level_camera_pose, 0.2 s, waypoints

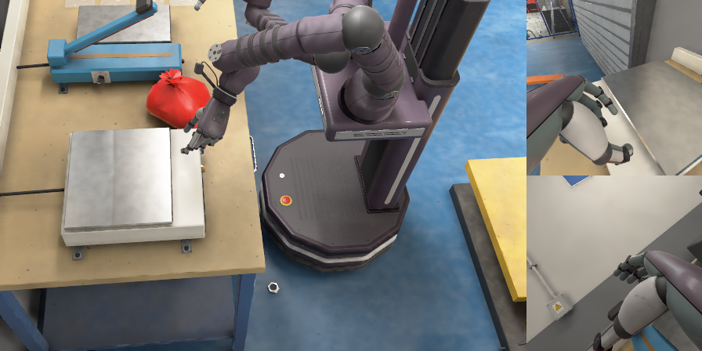R -141 1095 1367, -72 -4 -70, -63 -39 67, 114, tips 15 -24 137, 21 109 141, 4 109 141, -13 110 136, -28 111 118. L -110 1257 956, -54 84 2, 4 0 100, 33, tips 15 -8 140, 15 -77 141, 7 -35 80, -9 -32 70, -22 -31 63. Camera 2236, 6 83 56, 100 -8 0
R465774592428496430437461567114t500500500i500500500m500500500r500500500l500500500 L473814489446584502504500600033t500500500i500500500m500500500r500500500l500500500

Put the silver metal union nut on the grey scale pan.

L487814492450587495490499599049t500511500i500489500
